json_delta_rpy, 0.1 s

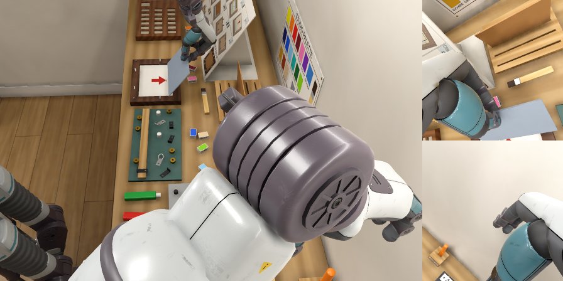R 518 -571 541, 0 0 -100, 100 0 0, 119, tips 21 -14 152, 30 130 154, 6 130 155. L 601 273 146, -46 12 -88, -89 -4 46, 0, tips 21 -51 153, 25 -66 155, 8 -56 79. Base. Camera 285 -734 988, 25 60 -76, 94 -34 4

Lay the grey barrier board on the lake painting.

{"left": {"position": {"x": -13.7, "y": 12.9, "z": -7.6}, "rotation": {"roll": 0.8, "pitch": 2.8, "yaw": 0.1}}}
